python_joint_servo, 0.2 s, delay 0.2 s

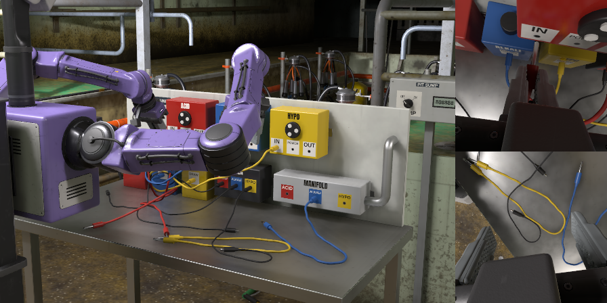R joints 153 88 55 110 -17 -136 10, 399 -396 276, 8 19 -98, 94 -35 0, 94. L joints 123 14 64 88 -70 -74 95, 611 11 217, 57 -1 -82, -1 -100 0, 13. Torso joints 668. Base. Camera -1005 -1207 610, 84 50 -22, 52 -86 0
right.servo_j([2.677, 1.536, 0.965, 1.927, -0.303, -2.381, 0.170])
right.gripper.move(0.094)
left.servo_j([2.151, 0.250, 1.112, 1.542, -1.226, -1.294, 1.657])
left.gripper.move(0.013)
torso.move(0.668)
base.move(0.000, 0.000, 0.000)

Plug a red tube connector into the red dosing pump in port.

right.servo_j([2.676, 1.536, 0.965, 1.927, -0.303, -2.380, 0.169])
left.servo_j([2.143, 0.242, 1.113, 1.514, -1.220, -1.293, 1.638])
left.gripper.move(0.000)
